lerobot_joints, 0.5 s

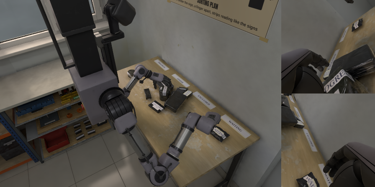R joints 5 38 121 51 -66 -20, 518 -330 156, 31 2 -95, 75 61 25, 29, tips 15 25 125, 22 69 125, 5 69 125, -11 40 66, -27 37 60. L joints 5 -7 124 25 -83 -44, 500 148 114, 34 -10 -94, -64 70 -30, 96, tips 15 12 123, 26 -106 124, 5 -106 125, -16 -106 122, -40 -102 103. Torso joints 390. Base. Camera -110 -826 1075, 30 69 -66, 88 -47 -9
{"right_j1.pos": 4.8, "right_j2.pos": 38.0, "right_j3.pos": 121.2, "right_j4.pos": 50.8, "right_j5.pos": -66.2, "right_j6.pos": -20.0, "right_grip.pos": 31, "right_thumb_x.pos": 14.6, "right_thumb_y.pos": 24.7, "right_thumb_z.pos": 124.5, "right_index_x.pos": 22.5, "right_index_y.pos": 69.0, "right_index_z.pos": 125.2, "right_middle_x.pos": 5.0, "right_middle_y.pos": 69.3, "right_middle_z.pos": 125.4, "right_ring_x.pos": -11.3, "right_ring_y.pos": 40.3, "right_ring_z.pos": 65.8, "right_little_x.pos": -27.0, "right_little_y.pos": 37.5, "right_little_z.pos": 59.7, "left_j1.pos": 5.2, "left_j2.pos": -7.4, "left_j3.pos": 123.8, "left_j4.pos": 24.7, "left_j5.pos": -83.1, "left_j6.pos": -44.3, "left_grip.pos": 100, "left_thumb_x.pos": 15.1, "left_thumb_y.pos": 12.1, "left_thumb_z.pos": 123.0, "left_index_x.pos": 26.0, "left_index_y.pos": -105.9, "left_index_z.pos": 124.0, "left_middle_x.pos": 5.0, "left_middle_y.pos": -106.1, "left_middle_z.pos": 125.1, "left_ring_x.pos": -16.1, "left_ring_y.pos": -106.5, "left_ring_z.pos": 121.8, "left_little_x.pos": -39.7, "left_little_y.pos": -102.0, "left_little_z.pos": 103.2, "t1.pos": 390.2, "forward.pos": 0.0, "left.pos": 0.0, "turn_left.pos": 0.0}

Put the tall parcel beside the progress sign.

{"right_j1.pos": 4.8, "right_j2.pos": 38.0, "right_j3.pos": 121.2, "right_j4.pos": 50.8, "right_j5.pos": -66.2, "right_j6.pos": -20.0, "right_grip.pos": 31, "right_thumb_x.pos": 14.7, "right_thumb_y.pos": 24.7, "right_thumb_z.pos": 124.5, "right_index_x.pos": 22.0, "right_index_y.pos": 68.4, "right_index_z.pos": 125.9, "right_middle_x.pos": 5.0, "right_middle_y.pos": 69.4, "right_middle_z.pos": 125.3, "right_ring_x.pos": -11.6, "right_ring_y.pos": 40.5, "right_ring_z.pos": 66.4, "right_little_x.pos": -27.2, "right_little_y.pos": 38.0, "right_little_z.pos": 59.7, "left_j1.pos": 4.2, "left_j2.pos": -7.1, "left_j3.pos": 118.6, "left_j4.pos": 25.4, "left_j5.pos": -77.4, "left_j6.pos": -47.0, "left_grip.pos": 100, "left_thumb_x.pos": 15.3, "left_thumb_y.pos": 11.4, "left_thumb_z.pos": 123.1, "left_index_x.pos": 25.7, "left_index_y.pos": -106.0, "left_index_z.pos": 123.9, "left_middle_x.pos": 5.0, "left_middle_y.pos": -106.2, "left_middle_z.pos": 125.1, "left_ring_x.pos": -15.9, "left_ring_y.pos": -106.5, "left_ring_z.pos": 121.8, "left_little_x.pos": -39.3, "left_little_y.pos": -101.7, "left_little_z.pos": 103.7, "t1.pos": 390.2, "forward.pos": 0.0, "left.pos": 0.0, "turn_left.pos": 0.0}
